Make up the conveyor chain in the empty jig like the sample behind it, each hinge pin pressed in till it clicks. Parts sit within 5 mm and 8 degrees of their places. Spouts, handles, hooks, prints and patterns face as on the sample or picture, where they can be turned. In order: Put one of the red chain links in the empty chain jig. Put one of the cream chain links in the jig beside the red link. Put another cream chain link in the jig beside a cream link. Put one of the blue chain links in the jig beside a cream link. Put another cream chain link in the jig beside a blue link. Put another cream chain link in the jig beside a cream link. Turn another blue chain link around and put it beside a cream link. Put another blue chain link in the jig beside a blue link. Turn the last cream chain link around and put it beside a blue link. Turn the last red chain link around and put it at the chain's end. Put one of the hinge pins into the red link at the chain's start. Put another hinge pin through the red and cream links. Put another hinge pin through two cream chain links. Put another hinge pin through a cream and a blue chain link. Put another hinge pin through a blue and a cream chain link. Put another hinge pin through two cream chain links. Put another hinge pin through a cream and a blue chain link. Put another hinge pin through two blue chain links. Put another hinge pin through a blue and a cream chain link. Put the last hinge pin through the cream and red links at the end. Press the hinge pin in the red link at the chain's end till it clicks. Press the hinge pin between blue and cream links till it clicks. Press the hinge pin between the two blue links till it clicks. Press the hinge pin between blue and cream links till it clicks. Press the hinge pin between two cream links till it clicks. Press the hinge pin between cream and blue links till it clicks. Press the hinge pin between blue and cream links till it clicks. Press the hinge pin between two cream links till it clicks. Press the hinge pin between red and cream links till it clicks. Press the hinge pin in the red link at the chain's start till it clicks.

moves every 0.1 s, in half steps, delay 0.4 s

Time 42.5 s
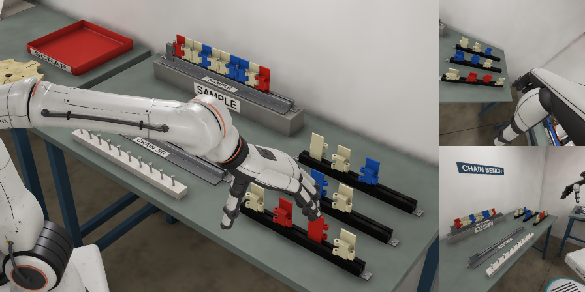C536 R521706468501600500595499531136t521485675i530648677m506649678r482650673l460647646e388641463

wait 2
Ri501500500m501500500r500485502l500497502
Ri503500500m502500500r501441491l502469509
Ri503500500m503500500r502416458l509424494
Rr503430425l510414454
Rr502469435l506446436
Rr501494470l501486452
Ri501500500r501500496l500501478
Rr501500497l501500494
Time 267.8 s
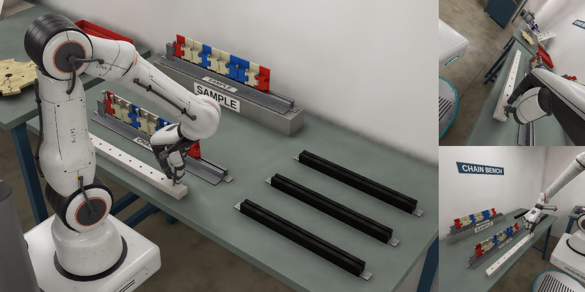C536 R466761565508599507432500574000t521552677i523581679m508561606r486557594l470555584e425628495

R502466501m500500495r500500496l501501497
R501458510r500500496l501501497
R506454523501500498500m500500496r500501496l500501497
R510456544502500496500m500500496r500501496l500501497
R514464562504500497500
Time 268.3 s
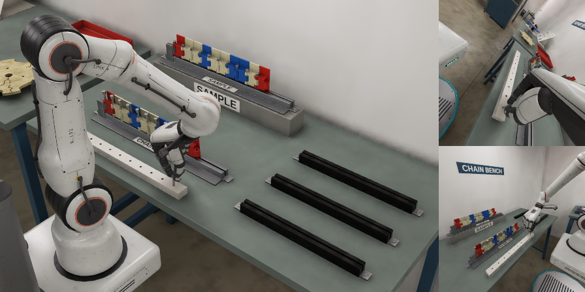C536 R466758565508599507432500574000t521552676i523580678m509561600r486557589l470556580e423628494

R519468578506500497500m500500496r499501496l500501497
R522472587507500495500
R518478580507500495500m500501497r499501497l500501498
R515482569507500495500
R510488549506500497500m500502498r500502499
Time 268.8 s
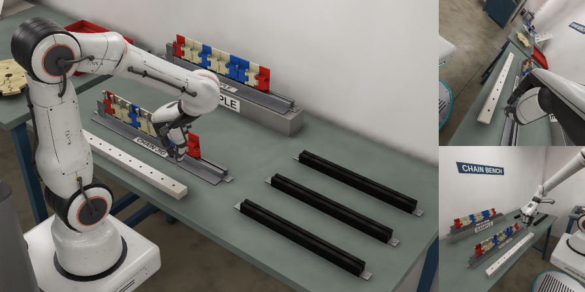C536 R468747575510599508432500574000t521552676i523580678m509561594r486558583l470558575e421628493

R507492529505500498500
hold
R502498501
hold
hold
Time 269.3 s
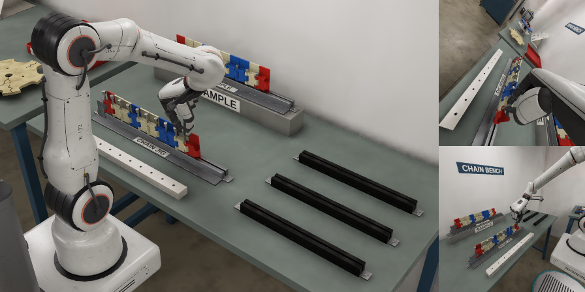C536 R473741594513598512432500574000t521552676i523580678m509563590r486559580l469559573e428628500

hold
hold
hold
R496500498503500499500
R496502495506500497500
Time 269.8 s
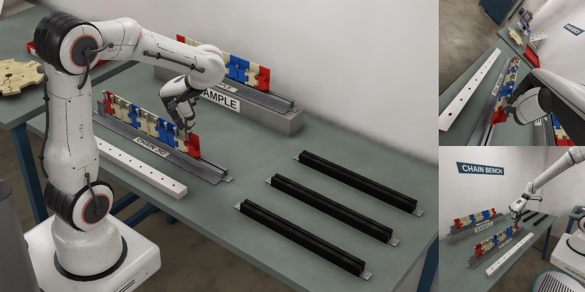C536 R473741596514598514432499573000t521552676i523580678m509564590r486560580l469559573e429628500

R496506495507500495500
R498506499
R498506504
R500506504
R501506503
R500508500
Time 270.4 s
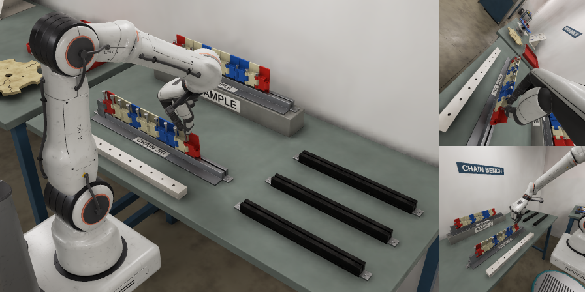C536 R472742596516597518432498574000t521552676i523580678m509564590r486560580l469559573e427628499

R499508497499500502500
R501506498496500503500
R503506499496500503500
R502508501
R502510501499500502500
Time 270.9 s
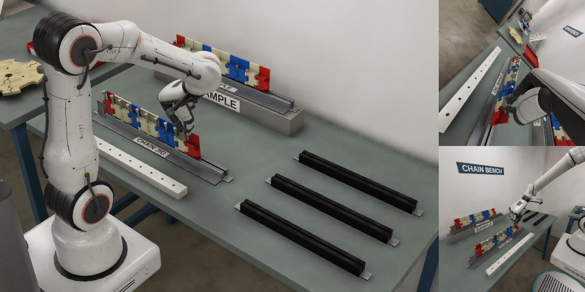C536 R472744597516597517432498573000t521552676i523580678m509564590r486560580l469559573e428628500

R502508501
Rt500507498r499501499
hold
hold
R499502497t501504499i501495498
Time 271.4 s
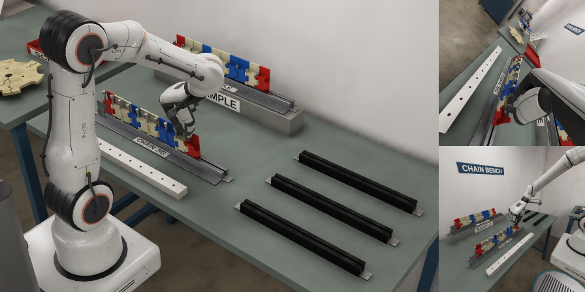C536 R473747597514598515432498574000t521552676i523580678m509564590r486560580l469559573e431629503

Rt500501500i500499500
R501502498t500499500i500501500
Rt500498500i499502500
R500498500i500502500
R500490500t501497500i500503500
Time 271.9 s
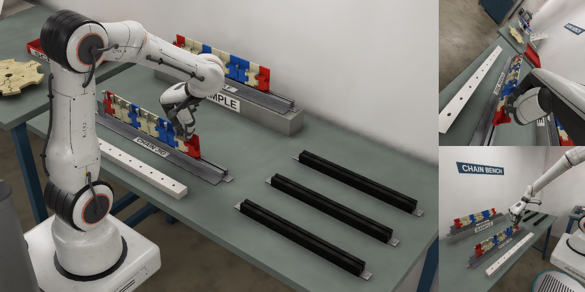C536 R473747597514598515432498574000t521552676i523580678m509564590r485561580l469559573e431629503

R501484498502500505500t501493500i499508500m500498504r501498503l501498503
R504480497504502509500t501488500i499513500m500497506r500499505l501497504
R508482498506504514500t500488500i498513500m500499510r501496507l501497508
R510482499508506523500i499509500r500498508
R512486499511506526500m500500504r500499506l500499505
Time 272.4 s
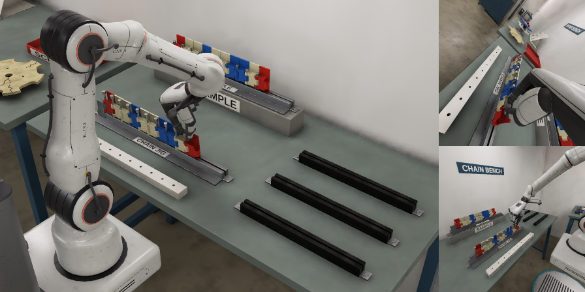C536 R473746597512598516432497573005t521547676i523584678m509563590r486560580l469559573e431629503

R513488500513506527500m499500503r499501505
R513490500512506525500i500499500m499500503r500500503l500500503
R512492499511504522500m500500503r500500503
R507492499509502516500m500500503l501500502
R504496497506502510500m500501503
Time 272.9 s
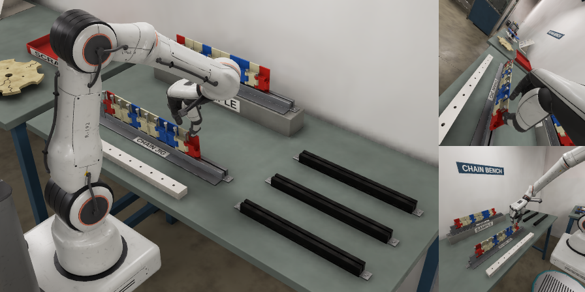C536 R474742598496597523437480575023t521536676i521598678m509562600r486557590l469555582e435629504

R501498498
R498500499499500502500
Rm500500501
hold
hold
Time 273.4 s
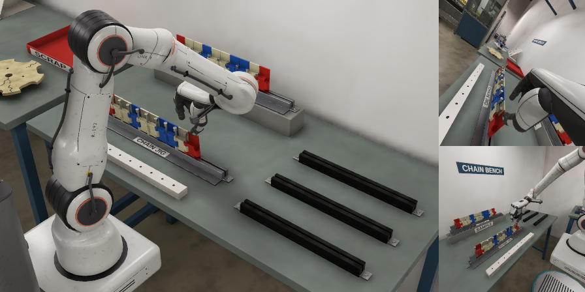C536 R476740598482593531444465575023t521535676i522597678m509562604r486557594l470555585e442631508

Rt507503501i500504500m500500502
Rt540522496i499531499m499503524r500499507l500500502
Rt567549479i505570487m496538563r498513549l500500520
Rt565573455i511589467m493612562r492572576l489531557
Rt527582440i513565467m499649510r490634544l475591552
Rt492565448i511531478r492624500l469613512
Rt482537471i507513488r497569474l482583479
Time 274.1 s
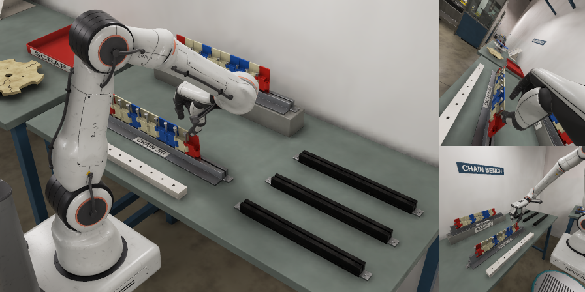C536 R476740598482594530444465575022t534541677i521606679m509561612r486557595l470555585e442631508

Rt489511493i502501500m501507493l497526485
Rt497490509i492470524m499475517r500492506l501505496
Rt491468519i486422540m499399527r503439524l503477515
Rt476450516i490387530m501359481r507378497l515418514
Rt458439501i497403508m503386442r509380444l524391473
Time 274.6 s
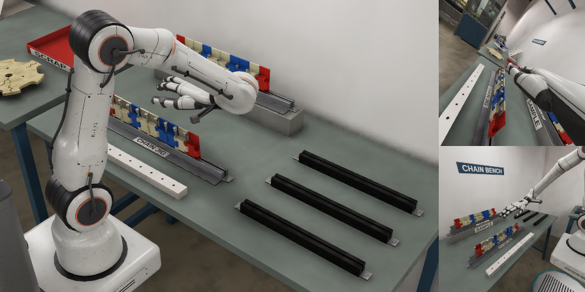C536 R476740599482594530444465575042t586643607i537698644m506714648r476694650l441664630e442631508

Rt462451491i501445496m502450440r507430430l520419447
Rt473468490r503482455l513471451
Rt487487494i500495499l505497481
Rt497497498i500493498m501500493r500500492l502500492
R499500497t498498499i500498499l500501494
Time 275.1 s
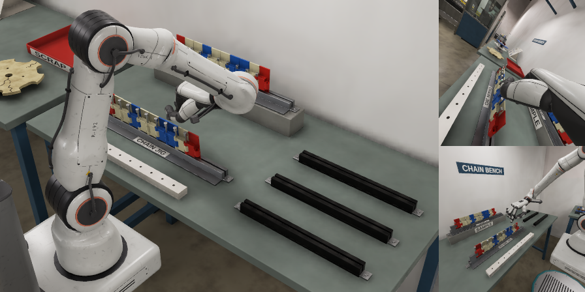C536 R476740598482594530444465575000t558596625i524588682m507572639r483574645l455583639e442631508

R497502494i500499500r500501495
R496504491
R495504493t499499499
R495504493
R493508492
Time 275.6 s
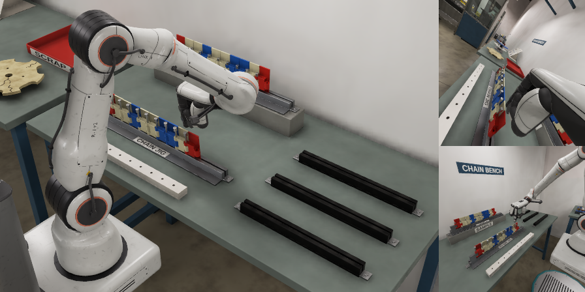C536 R476740598482594530444465575000t532564615i525567677m509562607r486557595l468555587e442631508

R493512492
R497514494
R499516497
R500518500
R500522500i500499500
